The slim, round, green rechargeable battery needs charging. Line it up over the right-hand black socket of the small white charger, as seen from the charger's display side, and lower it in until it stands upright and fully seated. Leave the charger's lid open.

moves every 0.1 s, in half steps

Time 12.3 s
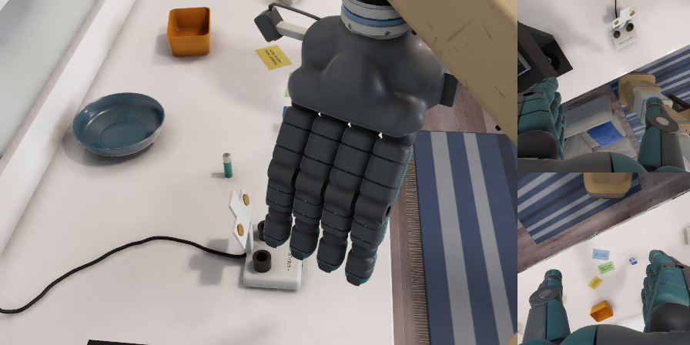C543 R543619508500600500447500415156t500404681i543593684m514593684r486593684l457593684e624574491 L522610364500600501553499585157t500597680i543407683m514407683r486407683l457407683e577577308

R508500499 L506500500t500499500i500501500m500501500r500501500l500501500
L502502506503492503500t500494500i500506500m500506500r500506500l500506500
L496506517506482504500t500488500i500512500m500512500r500512500l500512500
L489514532509464505500t500488500i500512500m500512500r500512500l500512500
L482518551511446506500t500489500i500511500m500511500r500511500l500511500
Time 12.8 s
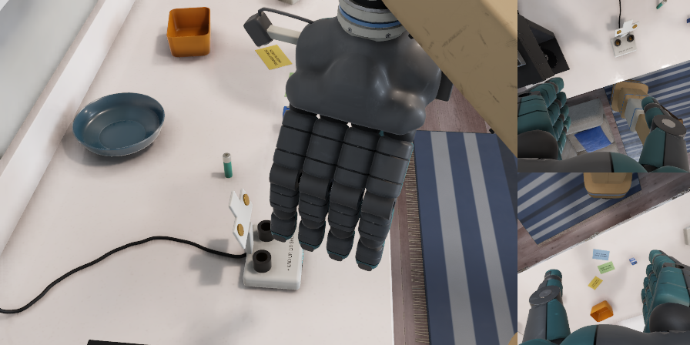C543 R543619508500600501447500415156t500404681i543593684m514593684r486593684l457593684e623574491 L520612369496600505536496593142t500586681i543418684m514418684r486418684l457418684e576579310

L473524567513430506500t500490499i500511500m500511500r500511500l500511500
L468526580517418506500t500490499i500511500m500511500r500511500l500511500
L465528590520410502500t500490500i500511500m500511500r500511500l500511500
L465526590522408500500t500489500i500511500m500511500r500511500l500511500
L464524588520408496500t500489500i500511500m500511500r500511500l500511500
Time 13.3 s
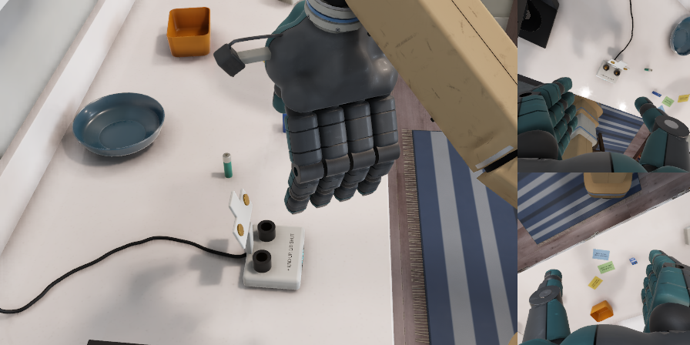C543 R543619508500600501447500415156t500404681i543593684m514593684r486593684l457593684e623574491 L509619391487598515458481589113t500573681i543434684m514434684r486434684l457434684e572594329

L464522588521408494500t500489500i500511500m500511500r500511500l500511500
L464520588520410492500t500489500i500511500m500511500r500511500l500511500
L464520586520410490500t500489500i500511500m500511500r500511500l500511500
L464518586521410487500t500489500i500511500m500511500r500511500l500511500
L467518583521410487500t500489500i500505500m500505500r500505500l500505500
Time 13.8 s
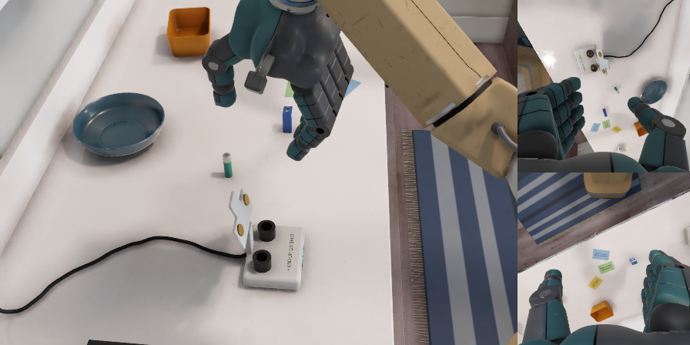C543 R543619508500600501447500415156t500404681i543593684m514593684r486593684l457593684e623574491 L498624415483596521405478522084t500559681i543450684m514450684r486450684l457450684e569601354

L467516578520410485500t500489500i500505500m500505500r500505500l500505500
L468514576519410484500t500498500i500501500m500501500r500501500l500501500
L469512573519410484500t500493499i500506499m500506499r500506499l500506499
L471514568519410484500t500496500i500503500m500503500r500503500l500503500
L474512563518412482500t500494499
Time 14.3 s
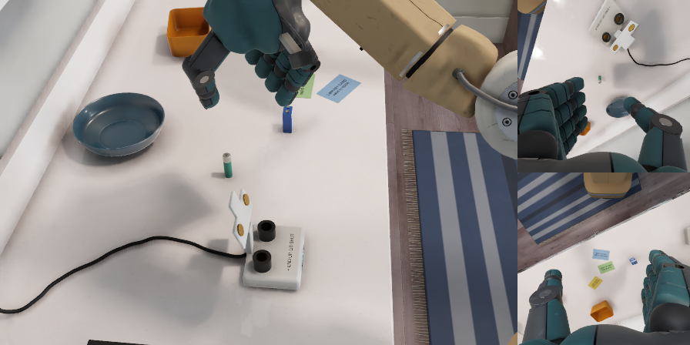C543 R543619508500600501447500415156t500404681i543593684m514593684r486593684l457593684e624574491 L489629435481596522420498441071t500551681i543454683m514454683r486454683l457454683e567598375

L476512557518412482500t500487498i500505499m500505499r500505499l500505499
L478512552518410482500t500499500i500499500m500499500r500499500l500499500
L481512544518412482500i500499500m500499500r500499500l500499500
L485510538518412482500
L488512533520410481500
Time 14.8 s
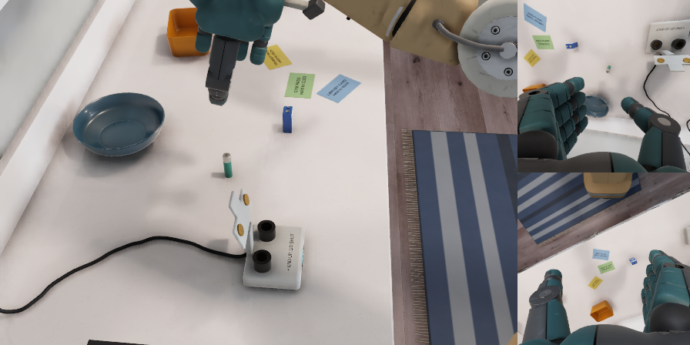C543 R543619508500600501447500415156t500404681i543593684m514593684r486593684l457593684e624574491 L483632449481596522492521403068t500548680i543455684m514455684r486455684l457455684e565589389

L491512525518414482500
L495512515517420482500
L499512507514432486500
L501510502513444488500
L504506500510460492500
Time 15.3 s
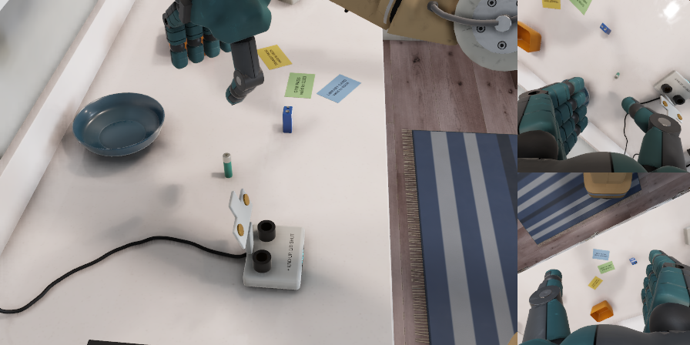C543 R543619508500600500447500415156t500404681i543593684m514593684r486593684l457593684e624574491 L480635453481595523554530422068t500549680i543454684m514454684r486454684l457454684e565584394

L506504500507474495500
L508502499503486497500
hold
hold
L507500497
hold
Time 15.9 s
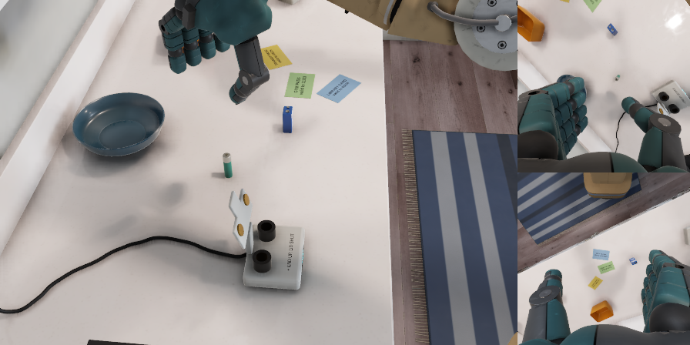C543 R543619508500600500447500415156t500404681i543593684m514593684r486593684l457593684e623574491 L480636453481595523562530427068t500549680i543454684m514454684r486454684l457454684e565584394

R510506498 L507504497
R510516498e492488501 L508514499e494490513
R508530499e492502501 L508530499e494506513
R509546501e492514501 L508544499e494518513
R507552501e492518501 L506550500e495520515
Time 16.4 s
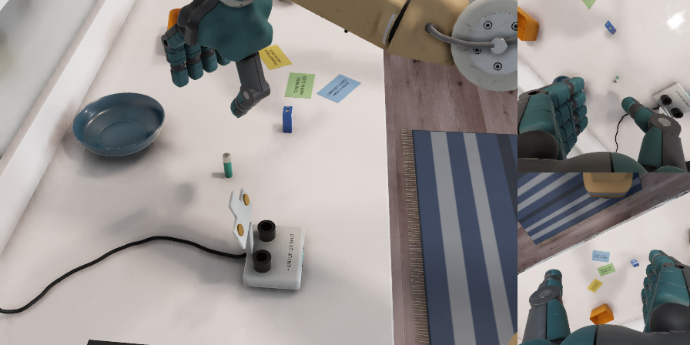C543 R543627508500600500447500415156t500404681i543593684m514593684r486593684l457593684e624581491 L480643453481595523562530427068t500549680i543454684m514454684r486454684l457454684e565590394

R508558499e494522500 L506554500e495522515
R510552498e494522500 L508552499e494522513
R510548498e492518501 L508546499e494520513
R508546499e492516501 L508544499e494520513
R508546499e492516501 L507542497e494520513
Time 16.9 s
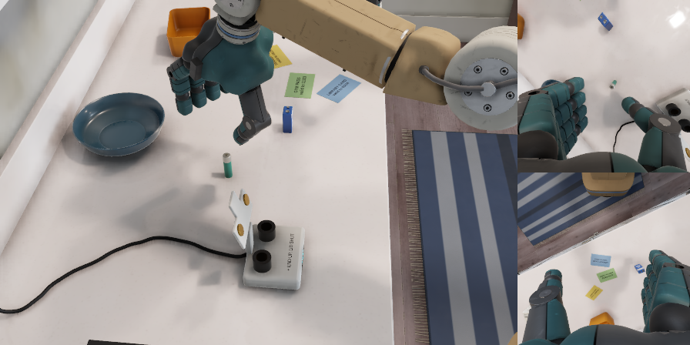C543 R543639508500600501447500415156t500404681i543593684m514593684r486593684l457593684e624594491 L480656453481595523562530427068t500549680i543454684m514454684r486454684l457454684e565603394

R508544499e492516501 L506542498e494518513
R508544499e492516501 L506542500e494518513
R508540499e492514501 L508538499e494518513
R508530499e490510502 L508528499e492516512
R508516499 L506516498
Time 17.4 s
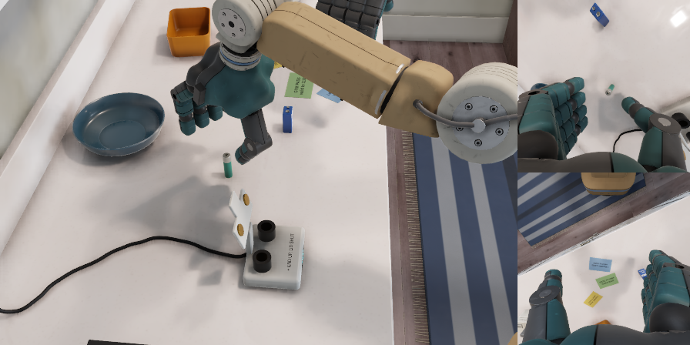C543 R543651508500600500447500415156t500404681i543593684m514593684r486593684l457593684e623605491 L481667453481595523562530427068t500549680i543454684m514454684r486454684l457454684e565615394

hold
hold
R508502499
L508502499
Lt500499500i500501500m500501500r500501500l500501500
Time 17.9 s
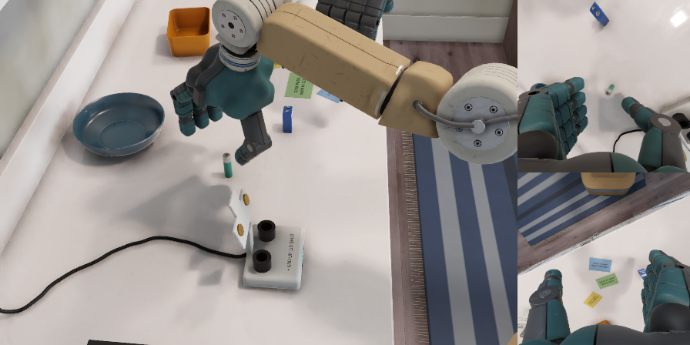C543 R543650508500600500447500415156t500404681i543593684m514593684r486593684l457593684e623606491 L480667453481595523562530427068t500549680i543454684m514454684r486454684l457454684e565616394

L508508499t500494500i500506500m500506500r500506500l500506500
L509522501500498500500t500488500i500512500m500512500r500512500l500512500
L510534503t500488500i500512500m500512500r500512500l500512500
L508540503497500499500t500488500i500512500m500512500r500512500l500512500
L509540501t500488500i500511500m500511500r500511500l500511500
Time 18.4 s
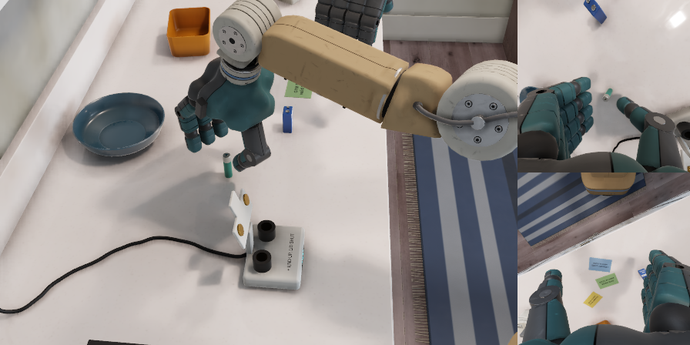C543 R543650508500600501447500415156t500404681i543593684m514593684r486593684l457593684e623606491 L480675454482596521562528427044t500537681i543468684m514468684r486468684l457468684e565616395

L508536499t500497499i500501500m500501500r500501500l500501500
L509530496t500490497i500504499m500504499r500504499l500504499
L509518496500498500500t500496500i500503500m500503500r500503500l500503500
L509510496t500495499i500503499m500503499r500503499l500503499
Lt500490498i500505499m500505499r500505499l500505499
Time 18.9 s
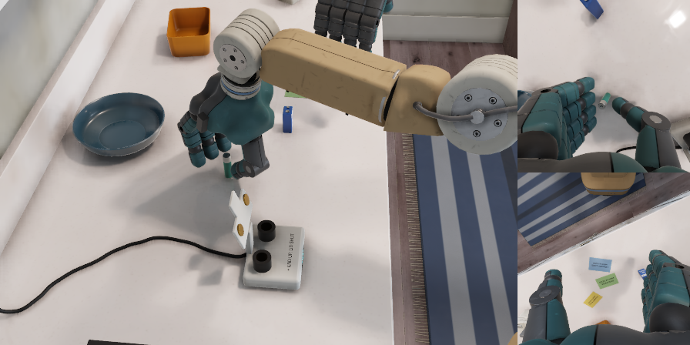C543 R543650508500600500447500415156t500404681i543593684m514593684r486593684l457593684e623606491 L480681454482596521563528428030t500529680i543474683m514474683r486474683l457474683e566615397

Lt500501500i500499500m500499500r500499500l500499500
Lt500496499i500502500m500502500r500502500l500502500
Lt500502502i500500501m500500501r500500501l500500501
Lt500498500i500501500m500501500r500501500l500501500
Lt500501501
L510498498500496500500t500497501i500504500m500504500r500504500l500504500
L510498498500494500500
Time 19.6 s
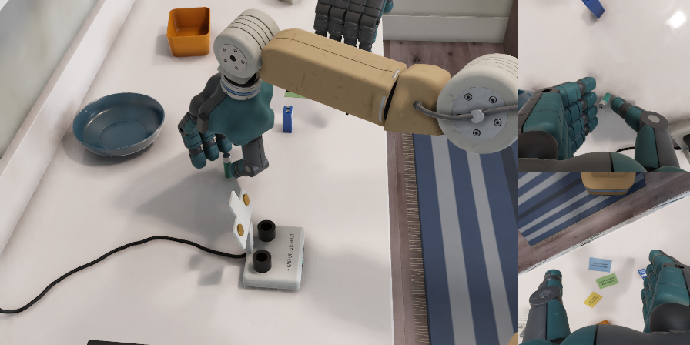C543 R543650508500600500447500415156t500404681i543593684m514593684r486593684l457593684e623606491 L480681454482596521564528429024t500526680i543477683m514477683r486477683l457477683e566615397

Lt500497501
Lt500496500i500504500m500504500r500504500l500504500
Lt500495500i500504500m500504500r500504500l500504500
Lt500495500i500504500m500504500r500504500l500504500
Lt500495500i500504500m500504500r500504500l500504500
Lt500495500i500504500m500504500r500504500l500504500
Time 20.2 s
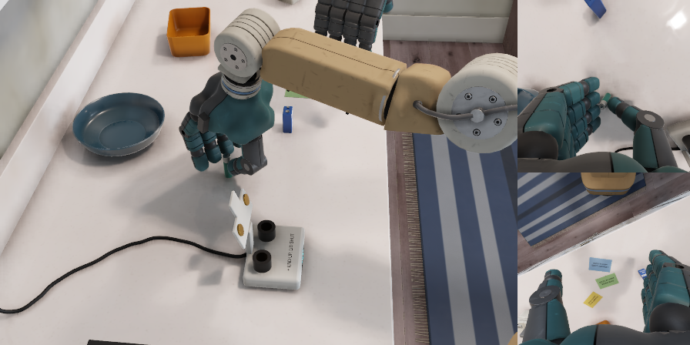C543 R543650508500600500447500415156t500404681i543593684m514593684r486593684l457593684e623606491 L480681454482596521565528429013t500521680i543482683m514482683r486482683l457482683e566615397

Lt500495500i500504500m500504500r500504500l500504500
Lt500495500i500504500m500504500r500504500l500504500
Lt500495500i500504500m500504500r500504500l500504500
L511494495t500500499i500504500m500499500r500499500l500504500
L515482494t500501500i500505500l500505500
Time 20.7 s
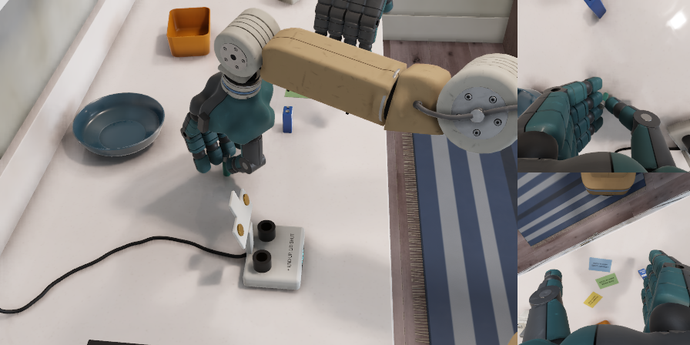C543 R543650508500600500447500415156t500404681i543593684m514593684r486593684l457593684e623606491 L480681454482596521565528429004t500516681i543487683m514487683r486487683l457487683e566615397

L517468489499504503500m500498500r500498500
L524458479494522502500
R510500498 L532454468490540502500i500505500l500505500
L540456456486554502500
L547462446484560502500t500497499i500501500m500501500r500501500l500501500
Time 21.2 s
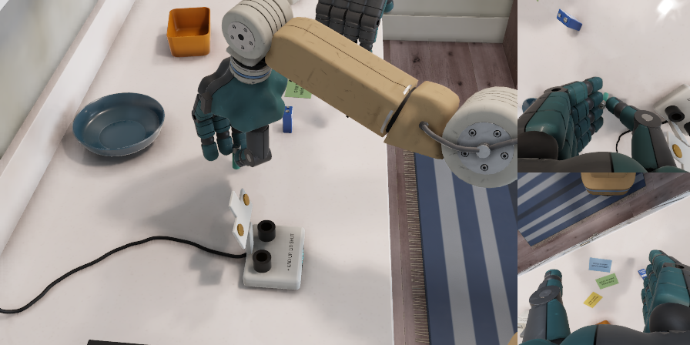C543 R543650508500600500447500415156t500404681i543593684m514593684r486593684l457593684e623606491 L486670447484597519544524413004t500518681i543488684m514488684r486488684l457488684e567623389

L551468438483562500500t500494498i500502499m500502499r500502499l500502499
L551474434483562500500t500492497i500503499m500503499r500503499l500503499
L545482434483562500500
L538488435483562500500
L530494440485558500500m500503499r500503499
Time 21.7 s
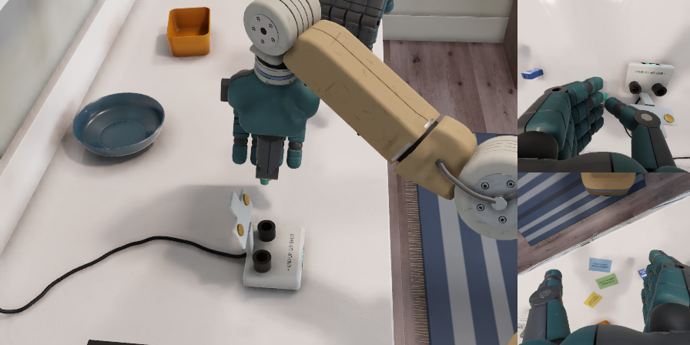C543 R543650508500600500447500415156t500404681i543593684m514593684r486593684l457593684e623606491 L498664430490599511489510401002t500516680i543489683m514489683r486489683l457489683e568631377

L519500447485554500500
L510504455487542499500
L503506464491528499500
L499508472496514500500
L498506479
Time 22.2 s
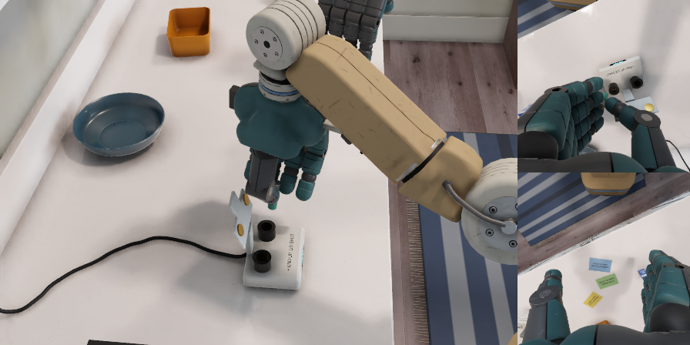C543 R543650508500600500447500415156t500404681i543593684m514593684r486593684l457593684e623606491 L500664419493600505457501410001t500516680i543489683m514489683r486489683l457489683e568632371

L500504489
hold
hold
hold
hold
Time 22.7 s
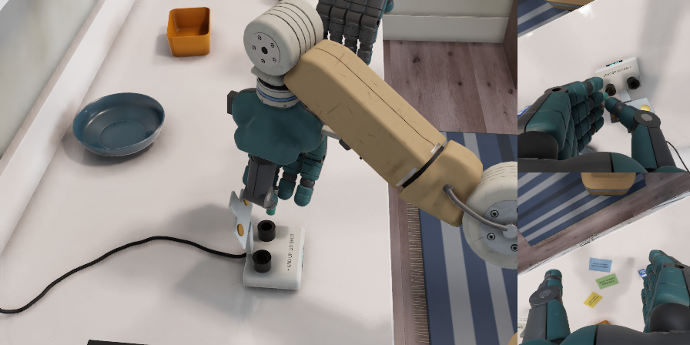C543 R543650508500600500447500415156t500404681i543593684m514593684r486593684l457593684e623606491 L499665417493600505457501410001t500516680i543489683m514489683r486489683l457489683e568632370

hold
L506498500
L507498501
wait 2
L504502498
L501504493502502499500
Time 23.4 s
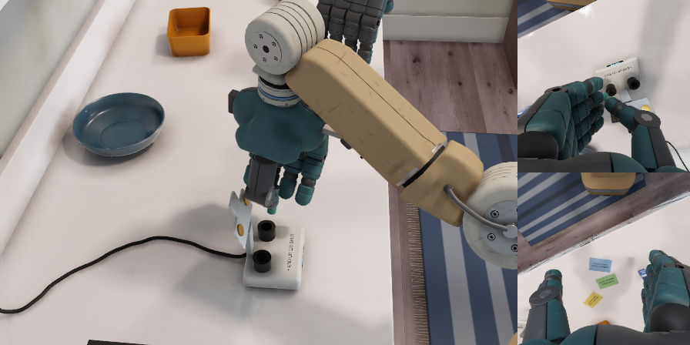C543 R543650508500600500447500415156t500404681i543593684m514593684r486593684l457593684e623606491 L500665417493600505457501410001t500516680i543489683m514489683r486489683l457489683e568632370

L497508488
L496510484504502498500
L496510484504502500500
L498508490
L501508497
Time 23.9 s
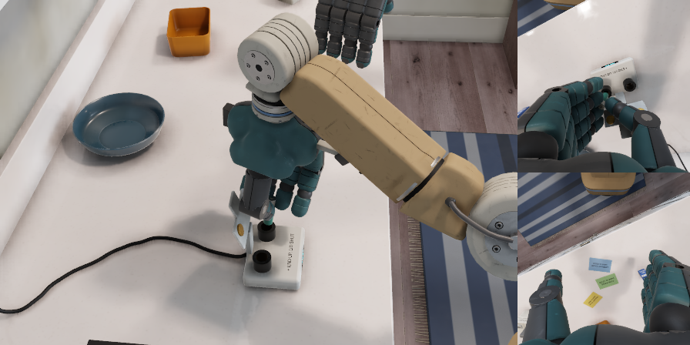C543 R543650508500600500447500415156t500404681i543593684m514593684r486593684l457593684e623606491 L498668414494599508455504411001t500516680i543489683m514489683r486489683l457489683e568633366

L503508501
L503506501
hold
hold
hold
L504502498
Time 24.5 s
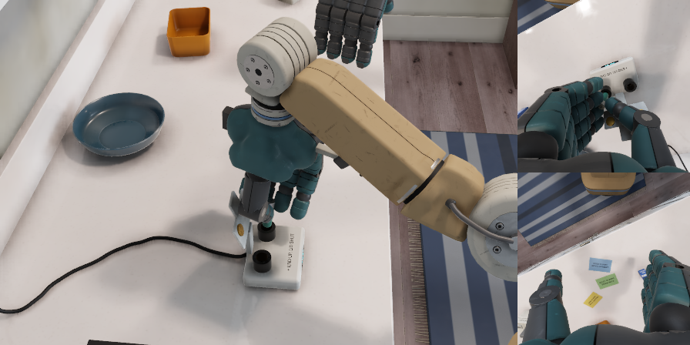C543 R543650508500600500447500415156t500404681i543593684m514593684r486593684l457593684e623606491 L498669414493599508455504411001t500516680i543489683m514489683r486489683l457489683e568633366

hold
L502502499
L503504501
L503506501
L504506500
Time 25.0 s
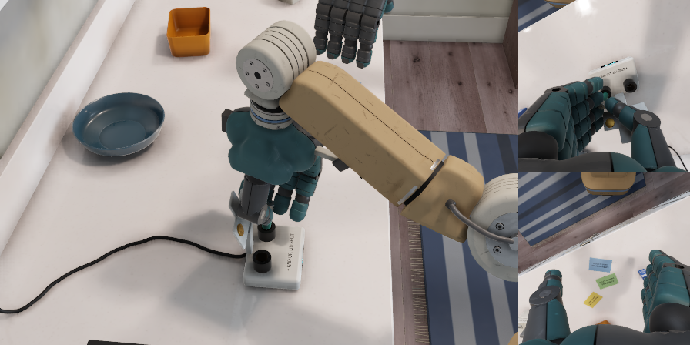C543 R543650508500600500447500415156t500404681i543593684m514593684r486593684l457593684e623606491 L497670414493599508455504411001t500516680i543489683m514489683r486489683l457489683e569633366

L504508498504494498500
L503510497507488497500
L500512496509484494500
L500514496509482494500
L500512496507482495500
